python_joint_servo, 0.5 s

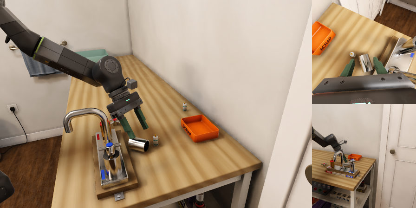R joints 36 43 83 -38 44 -96, 456 -477 896, -4 -50 -86, -100 9 0, 57. Torso joints 378. Camera 23 -834 1262, 76 49 -44, 52 -85 -5
arm.servo_j([0.637, 0.747, 1.447, -0.671, 0.769, -1.672])
arm.gripper.move(0.057)
torso.move(0.378)

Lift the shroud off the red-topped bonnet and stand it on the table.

arm.servo_j([0.671, 0.716, 1.534, -0.721, 0.594, -1.818])
